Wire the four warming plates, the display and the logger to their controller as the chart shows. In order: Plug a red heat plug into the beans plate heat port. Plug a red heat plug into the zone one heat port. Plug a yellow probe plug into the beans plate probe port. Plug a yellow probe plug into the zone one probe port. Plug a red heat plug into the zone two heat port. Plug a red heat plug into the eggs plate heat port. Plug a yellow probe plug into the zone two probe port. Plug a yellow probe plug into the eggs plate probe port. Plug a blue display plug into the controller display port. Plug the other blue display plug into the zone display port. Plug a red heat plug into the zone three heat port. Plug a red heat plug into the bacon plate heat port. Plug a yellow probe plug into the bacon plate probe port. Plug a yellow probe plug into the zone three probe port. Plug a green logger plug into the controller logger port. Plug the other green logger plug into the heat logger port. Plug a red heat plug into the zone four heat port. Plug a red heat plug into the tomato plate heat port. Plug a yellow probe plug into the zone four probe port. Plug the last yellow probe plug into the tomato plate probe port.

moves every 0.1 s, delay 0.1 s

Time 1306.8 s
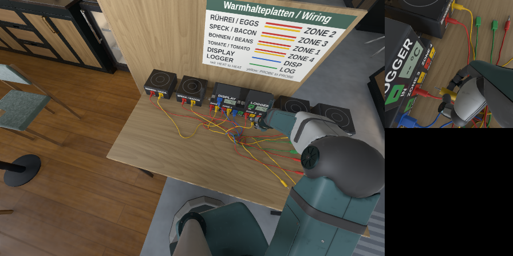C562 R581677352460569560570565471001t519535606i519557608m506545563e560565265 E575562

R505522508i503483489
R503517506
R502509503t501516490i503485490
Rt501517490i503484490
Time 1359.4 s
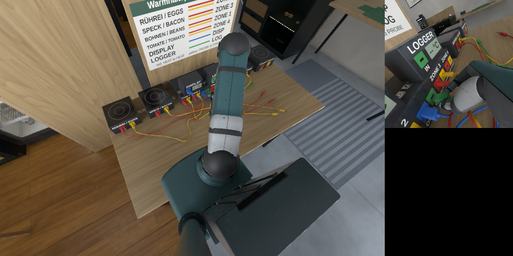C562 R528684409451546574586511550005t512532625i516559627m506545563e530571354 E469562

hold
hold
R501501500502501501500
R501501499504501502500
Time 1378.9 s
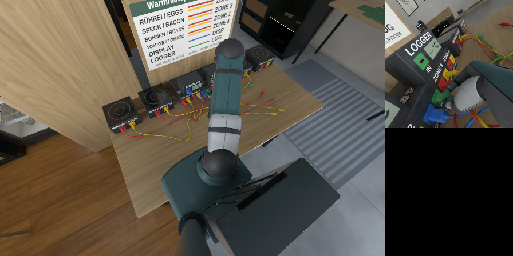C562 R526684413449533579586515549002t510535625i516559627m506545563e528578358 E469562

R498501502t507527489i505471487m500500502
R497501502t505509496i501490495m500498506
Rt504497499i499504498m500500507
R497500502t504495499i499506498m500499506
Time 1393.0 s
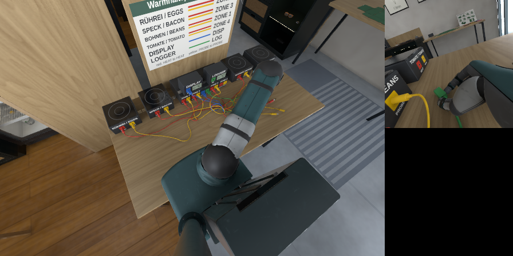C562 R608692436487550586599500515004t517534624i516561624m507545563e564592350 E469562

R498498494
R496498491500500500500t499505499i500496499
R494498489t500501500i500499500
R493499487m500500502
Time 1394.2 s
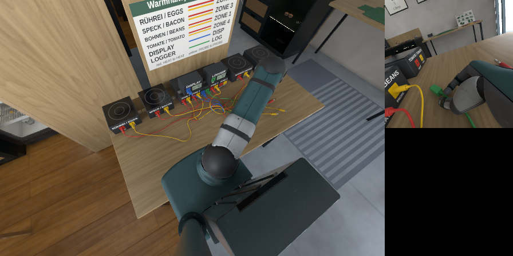C562 R603692427487550586599500515002t516535623i516560624m507544566e563587348 E469562

Ri499509501m500498505
Rt500493500i500505500m500499504
Rt500495500m500500502
Rm500500502
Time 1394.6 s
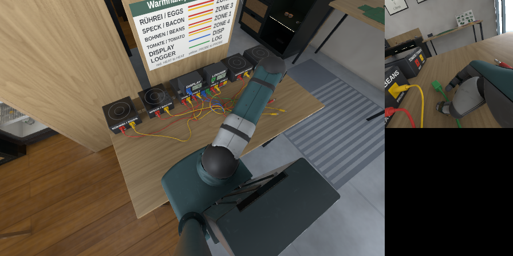C562 R603692427487550586599500515016t515525624i515570625m506543572e563587348 E469562

Rt500499500m500501502
Rt500501500
hold
hold
R504500504
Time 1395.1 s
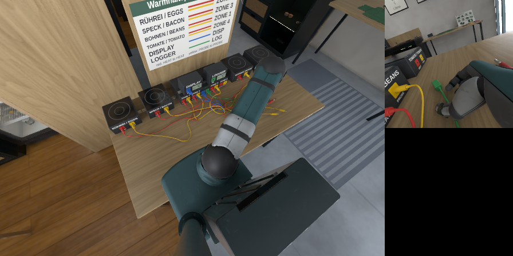C562 R603692427487550586599500515019t516523624i515570625m506544574e563587348 E469562

R508500509
R509500511500500500500
R510500512
R510500513t500505499i501496499m500500499
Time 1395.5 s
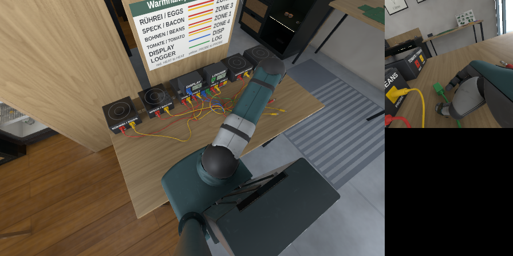C562 R606692432488550586599500514019t516523624i515570625m506544574e564589349 E469562

R509501514t500509498i501492498m500500497
R508500513t500509498i501491498
R508500511t499496501i499503501m500500501
R505500506t499492502i499507502
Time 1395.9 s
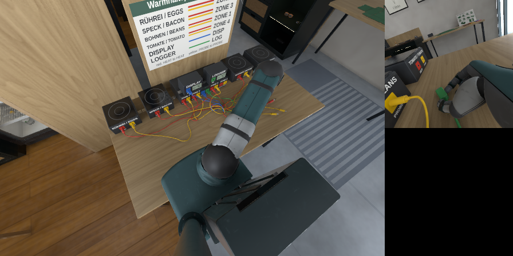C562 R610692438488550586599500515009t516530623i516564624m506544572e564592350 E469562

Rt499491502
Rt498494501m500500501
Ri499502500
Rt498497500
R498500502
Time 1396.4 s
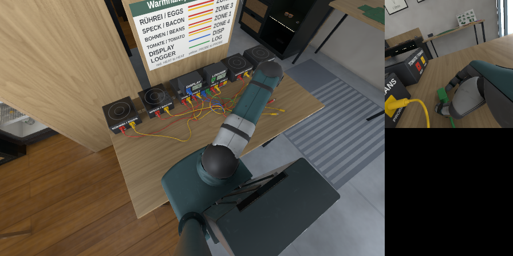C562 R610692438488550586599500514020t516522625i515571625m506543574e564592350 E469562

R496500505500499500500t498498500
R495500506t498499500
R495500505500499500500t498500500i500499500
R497500503
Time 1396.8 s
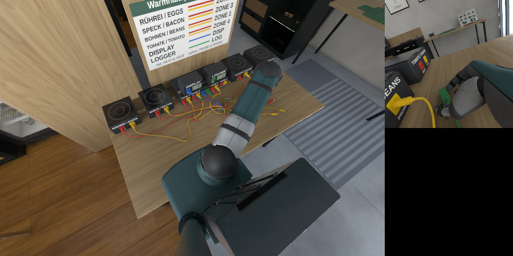C562 R609692440486550586599500516022t515521625i515571625m506543574e564593350 E469562

Rt498501500
hold
Rt499501500
Rt499501500
R500501501501501501500t499502500
R499501502502501503500
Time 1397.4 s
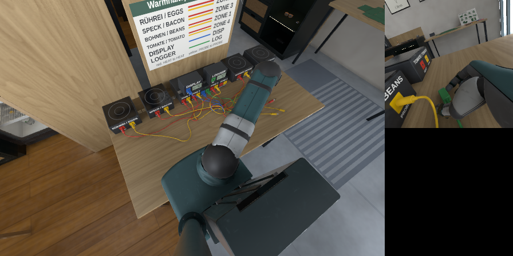C562 R608692440486550586599500516020t515522625i515571625m506543574e563593351 E469562

R499500503503501504500
R499500504503502504500t499501499
R499500504503501504500t501500500
R499500502502501503500i500499500
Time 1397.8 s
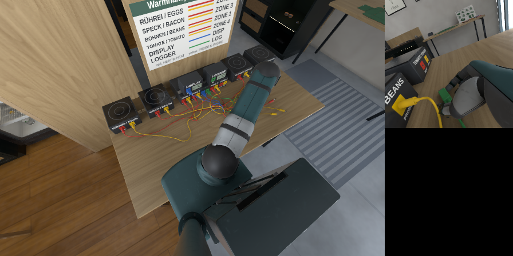C562 R607691442485545588599505514018t514524624i515571625m506543574e563594351 E469562

R499501501
hold
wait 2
R500500501t500506500i500495500
hold
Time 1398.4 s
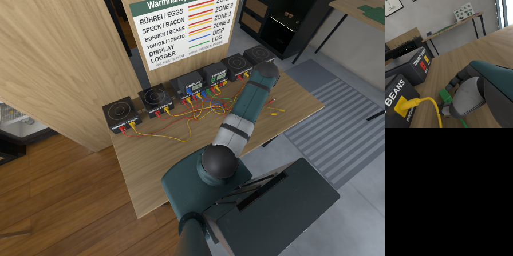C562 R607692442485544589599507513018t515524625i515570625m506543574e563594351 E469562

Rt500506500i500495500
Rt500505500i500495500
Rt500503499i500497499
Rt501508498i501492498m500500498
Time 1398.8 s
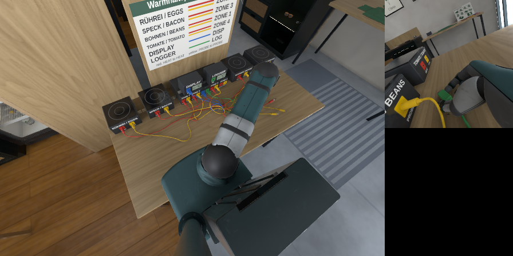C562 R607692443485544589599507513010t515529625i515566626m506543574e563594351 E469562

Rt501509497i501491497m500500497
Ri501492498m500500497
Rm500500497
Ri501492498m500500497
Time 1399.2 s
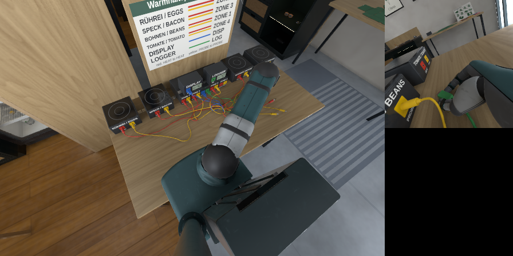C562 R607692443485544589599507513005t515533624i515562625m507544571e563594351 E469562

Rt500508498m500500497
Rm500500497
Rt501509498i502491498m500500497
Rm500500497
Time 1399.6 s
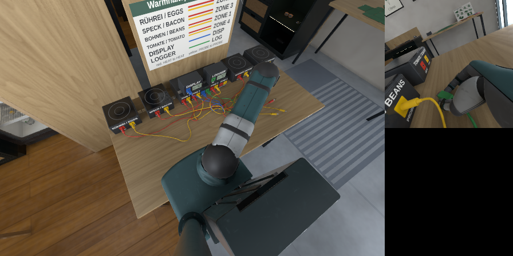C562 R607692443485544589599507513005t515533624i515562625m507544567e563594351 E469562

Rt501510497i501490497m500500497
Rt501511497i501489496m500500497
Rm500501498
Rt502512497i502488497
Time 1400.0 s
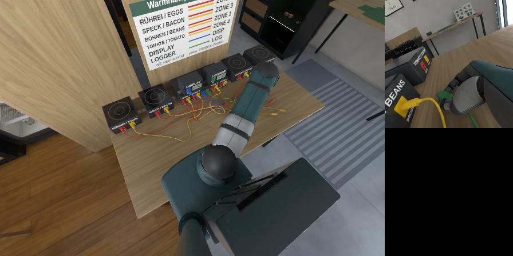C562 R607692443485544589599507513005t515533624i515561625m507544564e563594351 E469562

hold
Ri502488496
Ri502487495
Rt501513496i502486495
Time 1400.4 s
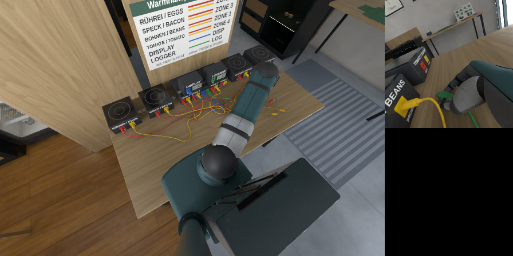C562 R607692443485544589599507513005t515533624i516562626m507545563e563594351 E469562

hold
hold
R504498494499500498500t502514495
R507495488498500496500i502486495
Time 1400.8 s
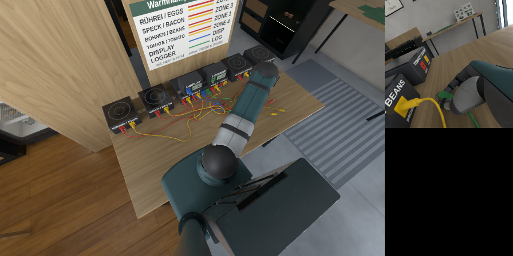C562 R607691442485544589599507513005t515533624i515561625m507545563e563594351 E469562

R506493485497500495500
R503490484497500496500t502515496i502485495
R497486482498500497500t502515495
R491482480t502516495i503483494
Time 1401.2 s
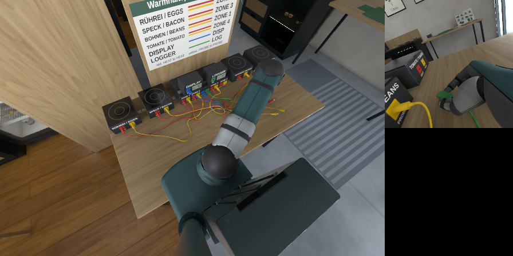C562 R610688435488548587599501513005t515534624i515561625m507545563e564587348 E469562

R486480479499500499500t502517494i503482493
R482480480499499500500i503481493
R478481482499498500500t503517494
R474482484
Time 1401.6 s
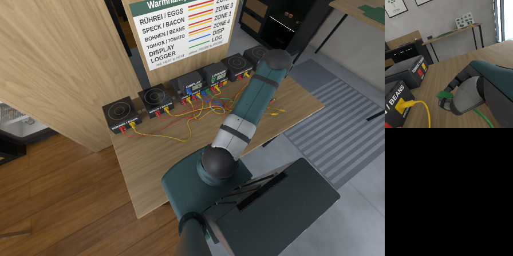C562 R603679426488550586599500514004t515534624i515561625m507545563e561575344 E469562

R470484485500497500500
R467486487500496500500
R466487488500496500500
R465487488500495500500
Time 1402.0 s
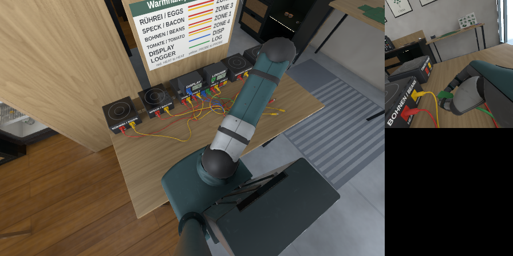C562 R592673420485550585598500518004t515534624i515561625m507545563e557567342 E469562

R465488489500495500500
R464489490500495501500
R464490492500495501500
R465492494500494500500
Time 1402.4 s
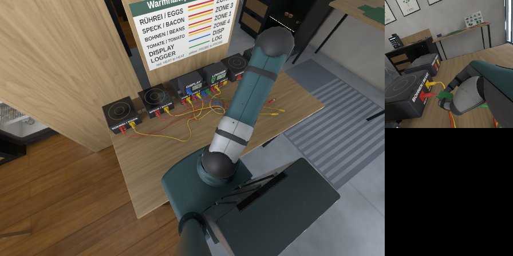C562 R575667413478550584597500525004t515534624i515561625m507545563e548558339 E469562

R467494496500494500500
R469495497500495501500
R470496498500495501500
R470497499500494501500
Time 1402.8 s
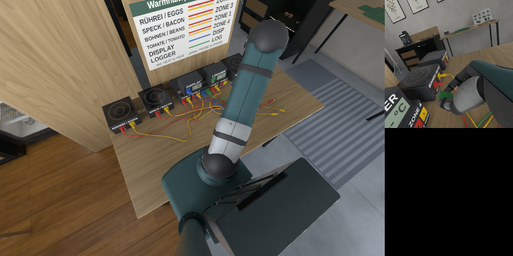C562 R561665411471550581594501533004t515534624i515561625m507545563e542555339 E469562

R469498500500494501500
R469498500500494501500
R470499500500494501500
R470499500500494500500
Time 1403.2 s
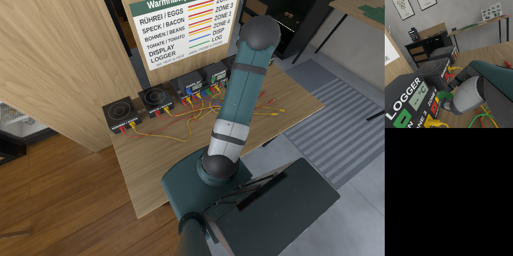C562 R550664411464550579591502540004t515534624i515561625m507545563e538554339 E469562

R474498501500494500500
R480498500500496501500
R488499500
R495500500500499500500
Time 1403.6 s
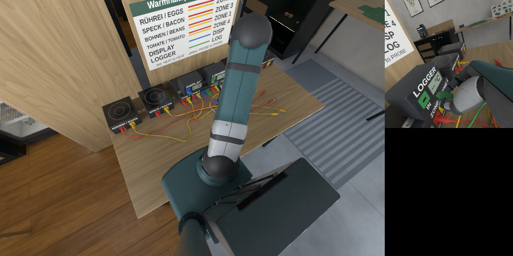C562 R539663411458550576588502547004t515534624i515561625m507545563e533553339 E469562

hold
R500500500
R499500501
R496502505502499501500
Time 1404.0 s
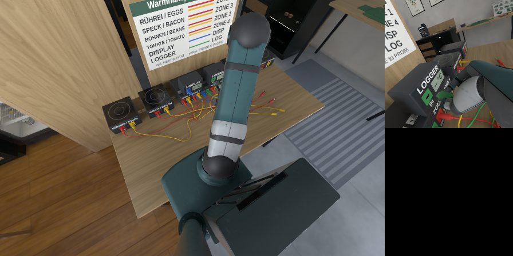C562 R538663411457550576588502548004t515534624i515561625m507545563e532553340 E469562

R493505508504499501500
R493504509504499501500
R494502509502499501500
R496501505
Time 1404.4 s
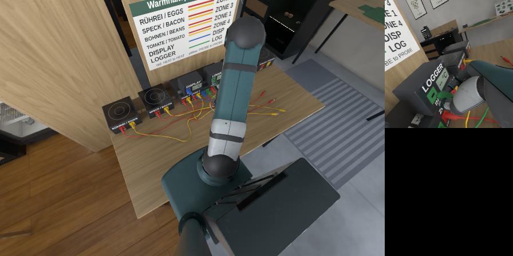C562 R535665415455546577587501550004t515534624i515561625m507545563e531557343 E469562

hold
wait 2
R499499502
R498500504500499500500
R498500505
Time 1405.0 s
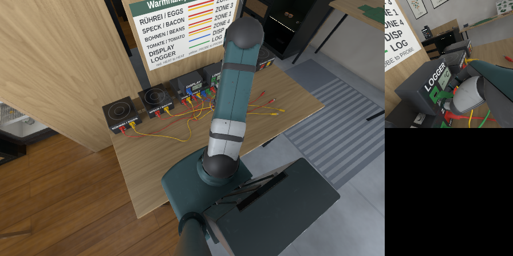C562 R534665416455545577587501550004t515534624i515561625m507545563e531557344 E469562

R498500504
hold
hold
R499500502
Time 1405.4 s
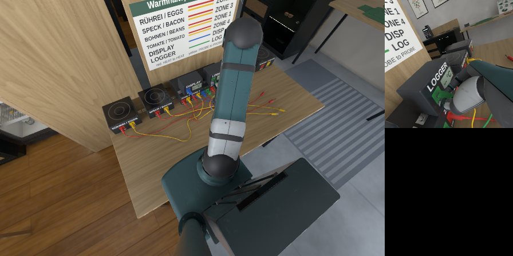C562 R533665417454546576586501551004t515534624i515561625m507545563e530557344 E469562

R498500502
R498500502
hold
hold
R499500503
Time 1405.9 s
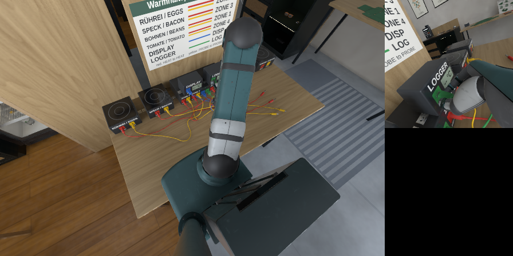C562 R533665417454545576586502551004t515534624i515561625m507545563e530557344 E469562

R500500504
R501500504
R501500503
R501500503
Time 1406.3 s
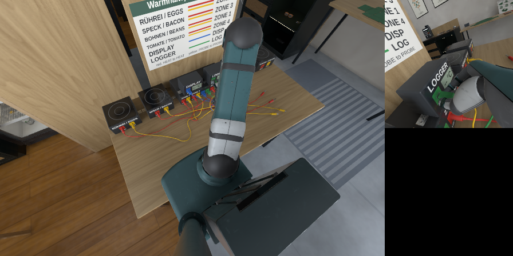C562 R534665418454546576586502551003t515534624i515561625m507545563e530557344 E469562

R501500503
hold
hold
hold
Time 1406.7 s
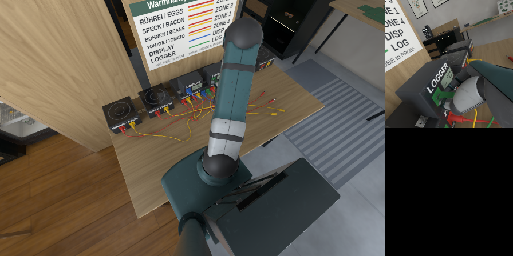C562 R534665418455546577586501550003t514535623i516560625m507545563e530557344 E469562

hold
hold
hold
hold
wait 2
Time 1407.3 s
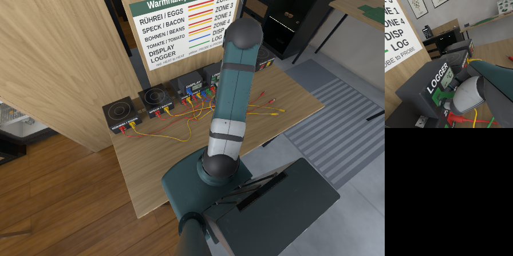C562 R534665418455546577586501550003t514535623i516560625m507545563e530557344 E469562

Rt504516495
hold
hold
hold
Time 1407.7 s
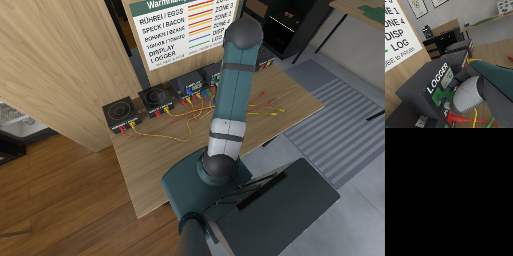C562 R534665418455546577586501550002t515535624i516560625m507545563e530557344 E469562

hold
hold
hold
hold
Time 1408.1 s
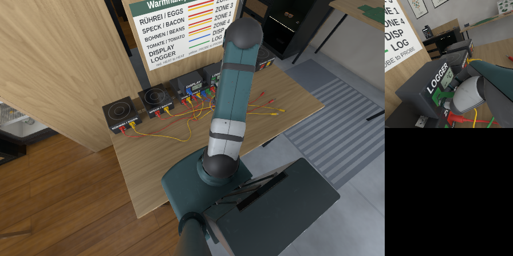C562 R534665418455546577586501550002t515535624i516560625m507545563e530557344 E469562

hold
hold
hold
hold
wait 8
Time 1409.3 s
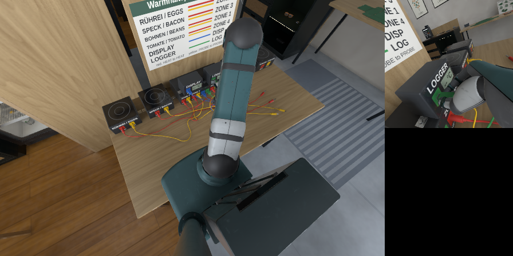C562 R534665418455546577586501550002t516536624i516559625m507545563e530557344 E469562

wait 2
Rt503524490i505475488
Rt504528487i506472485
R499500503t504530487i506470485
R498500504t504530486
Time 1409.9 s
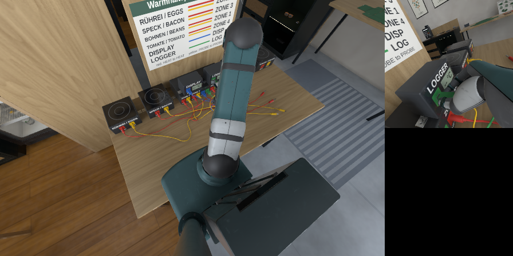C562 R534665418455546577586501550002t516535624i516559624m507545563e530557344 E469562

R497500505
R496500506500499500500
R496500506
R496500507
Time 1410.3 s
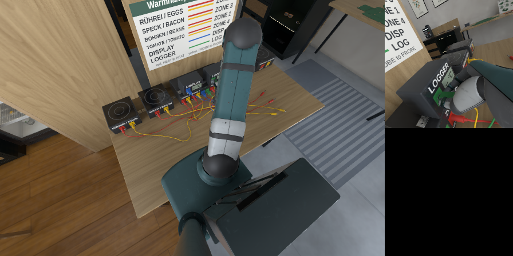C562 R533665419454546576586502551002t515535624i516560625m507545563e530557344 E469562

R495501508501499500500
R495501508
Rt504531485i506470485
hold
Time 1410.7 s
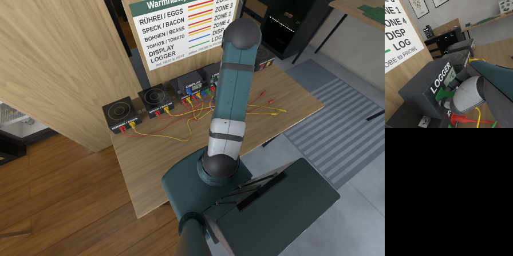C562 R532665420454545576586502551002t515535624i516560625m507545563e529558345 E469562

R496501506500499499500
hold
hold
R498501503
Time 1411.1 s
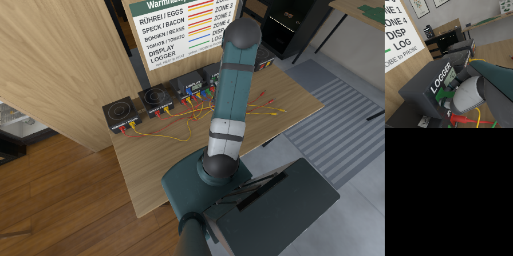C562 R533665420454546576586501552002t515535624i516560625m507545563e529558345 E469562

R499500501500500500500t503524490i504476490
Rt501508498i501492498
Rt500499500i499501500
Rt499498500i498502500
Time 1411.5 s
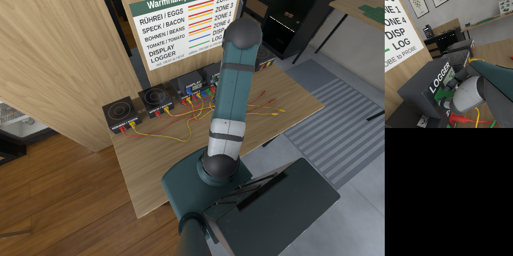C562 R533665419454546576586501551004t516534624i517561625m507545563e530557344 E469562

Ri499502499
hold
hold
hold
Ri500503501m499499511
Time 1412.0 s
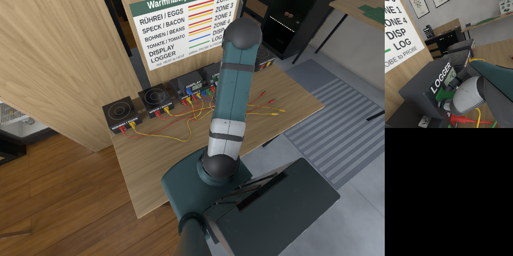C562 R533665420454546576586501551007t515532624i515563624m507545563e530557344 E469562

Rt501506499i501498500m499499510
Rt501511497i501493498m500500505
Rt502513496i502489497m500500497
Ri501490497m500500498
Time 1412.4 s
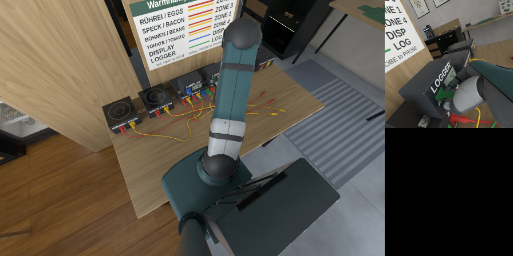C562 R533665420454546576586501551004t515534624i516563624m506543571e530557344 E469562

Rt501506498i501494499
Rt500497500i499501500m500500502
Rt500491501i499506501m500499504
Rt500491501i499507501
Ri499507501m500500502
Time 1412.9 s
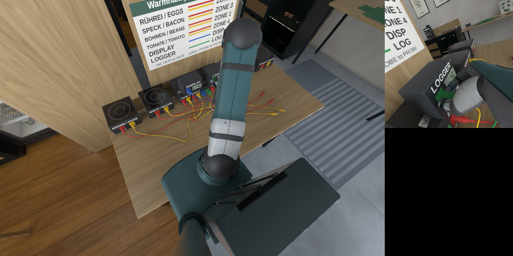C562 R533665420454546576586501551009t515530624i515564624m506543572e530557344 E469562

Ri500506501m500501502
Ri500505501m500501502
R500499500t500499500i500505501m500501503
R503495495500501500500i500505501
